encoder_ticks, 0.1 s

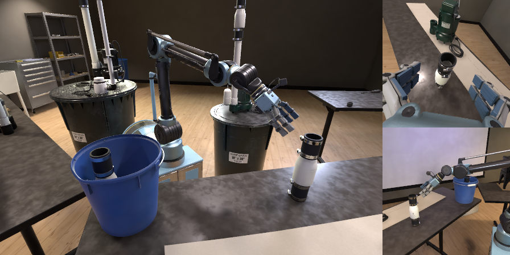R joints -12 -3 101 18 41 156, 931 198 302, 68 36 -64, 47 -88 0, 120. Camera 1333 -463 612, -79 46 -41, 51 86 -1
1910,2016,3198,2257,2519,3821,120

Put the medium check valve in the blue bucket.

1910,2023,3204,2264,2519,3815,120
